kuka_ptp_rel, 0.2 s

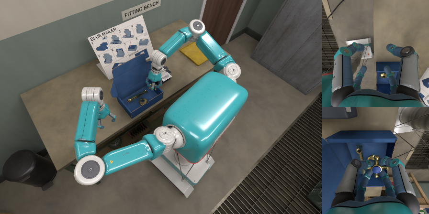R joints 109 34 -80 106 106 -72 -34, 368 23 960, 2 19 -98, -61 78 14, 16, tips 0 -13 122, 17 0 122, 0 17 122, -13 0 122. L joints 93 97 -68 120 -67 97 83, 361 379 1019, 1 1 -100, 80 60 1, 68, tips 0 41 123, 40 0 123, 0 -40 123, -40 0 123. Torso joints 354. Base. Camera -107 496 1820, 33 -40 -85, -73 -69 3

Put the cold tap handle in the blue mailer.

R: PTP_REL {A1 1.51, A2 -8.56, A3 -0.32, A4 -10.26, A5 0.47, A6 -0.43, A7 -1.59}
R: GRIP(1.4)
R: SET_index({index_x 1.0, index_y 0.0, index_z 1.0})
R: SET_middle({middle_x 0.0, middle_y 1.0, middle_z 1.0})
L: PTP_REL {A1 -0.05, A2 -0.04, A3 -0.03, A4 0.00, A5 -0.05, A6 -0.05, A7 0.01}
L: GRIP(68.7)
